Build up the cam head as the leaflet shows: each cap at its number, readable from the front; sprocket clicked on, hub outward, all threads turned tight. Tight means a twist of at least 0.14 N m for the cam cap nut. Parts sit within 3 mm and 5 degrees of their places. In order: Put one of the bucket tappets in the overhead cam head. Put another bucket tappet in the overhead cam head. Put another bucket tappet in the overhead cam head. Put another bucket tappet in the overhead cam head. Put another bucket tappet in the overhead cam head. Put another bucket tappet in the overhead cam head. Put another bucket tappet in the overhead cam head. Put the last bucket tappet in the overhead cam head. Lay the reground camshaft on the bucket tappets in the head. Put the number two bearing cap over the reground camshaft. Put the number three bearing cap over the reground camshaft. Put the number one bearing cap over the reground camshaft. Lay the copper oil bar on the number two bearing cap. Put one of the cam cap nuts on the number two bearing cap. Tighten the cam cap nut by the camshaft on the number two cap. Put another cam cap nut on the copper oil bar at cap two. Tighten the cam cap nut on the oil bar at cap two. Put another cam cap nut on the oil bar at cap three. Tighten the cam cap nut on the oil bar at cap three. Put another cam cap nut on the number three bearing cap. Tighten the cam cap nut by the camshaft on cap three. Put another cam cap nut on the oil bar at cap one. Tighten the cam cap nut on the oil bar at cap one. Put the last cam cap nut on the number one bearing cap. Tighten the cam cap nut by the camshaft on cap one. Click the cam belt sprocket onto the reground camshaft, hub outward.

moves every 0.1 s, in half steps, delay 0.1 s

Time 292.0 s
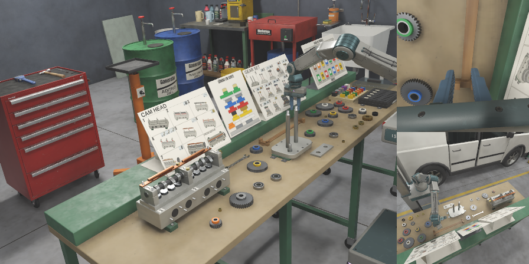C524 R616704770500600500418500557025e659607704

B451500500
B456500500
B461500500
B467500501
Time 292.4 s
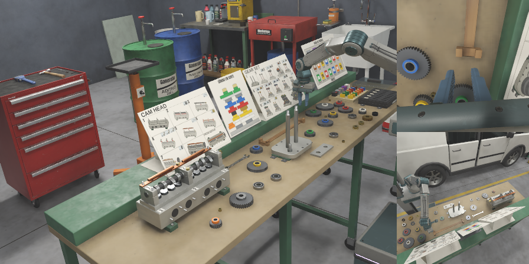C524 R630704784500600500418500557025e672607718

B472500501
B478500500
B484500500
B491500500
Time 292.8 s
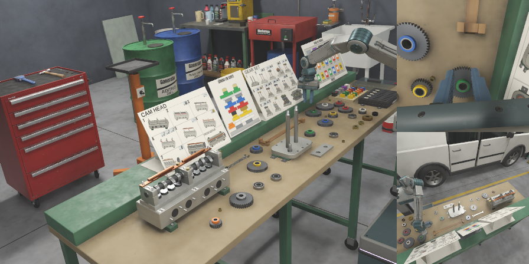C524 R638704792500600500418500557025e679607725

hold
hold
hold
hold
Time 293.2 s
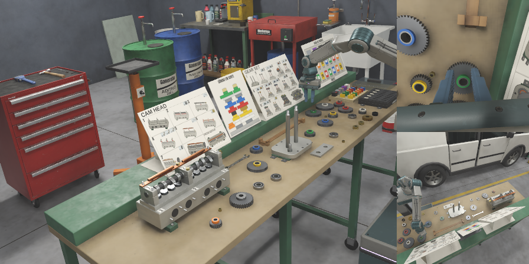C524 R638704793500600500418500557025e680607725

R504500504
R520502522500496500500
R539504546500490500500
R560506577500484500500
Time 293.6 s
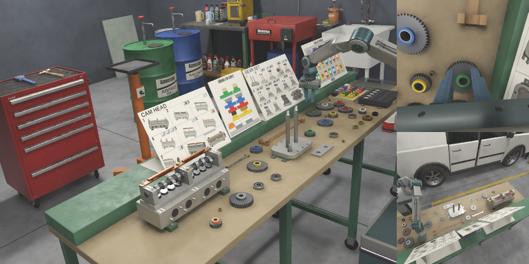C524 R641705796500600500417500556025e681607729

R574506594500480500500
R583508604500480500500
R585508606500480502500
R585510604500480500500
